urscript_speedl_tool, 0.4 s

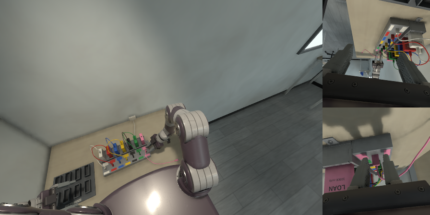R -91 857 347, -65 71 -28, 40 1 -92, 30. L -433 722 67, 55 73 40, -47 -13 88, 94. Base. Camera 914, 0 75 66, 100 0 0

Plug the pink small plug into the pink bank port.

speedl(in_tool([0.035, 0.100, -0.112, 0.00, 0.72, 0.08]), a=5) # right
rq_move(142) # right
speedl(in_tool([-0.001, -0.001, 0.000, 0.00, 0.00, 0.00]), a=5) # left
rq_move(0) # left
set_base([0.000, 0.000, 0.000])
